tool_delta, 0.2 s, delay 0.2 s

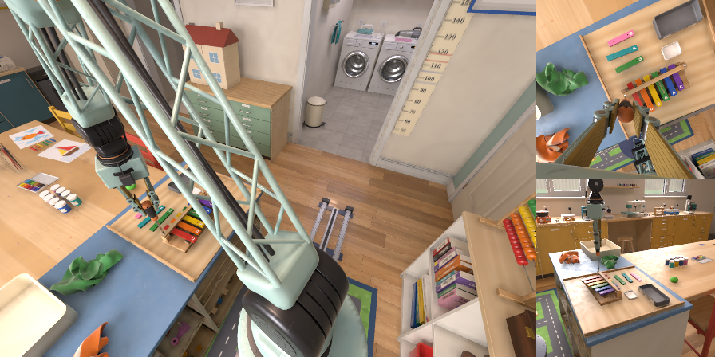R -449 635 506, 0 100 0, 86 0 52, 31. Camera 1648, 0 69 72, 100 0 0

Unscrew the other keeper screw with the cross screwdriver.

R498502499500500574469
